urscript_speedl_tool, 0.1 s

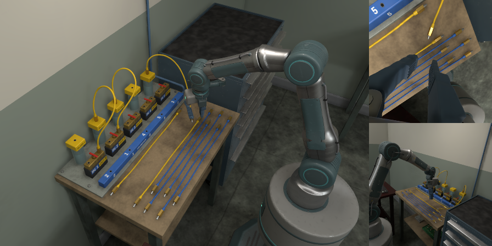R 93 931 1010, 6 98 18, 98 -10 19, 29. Base. Camera 1051, 2 70 71, 100 -3 0

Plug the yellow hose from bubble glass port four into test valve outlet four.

speedl(in_tool([0.106, -0.010, 0.132, -0.02, -0.01, 0.08]), a=5)
rq_move(171)
set_base([0.000, 0.000, 0.00])
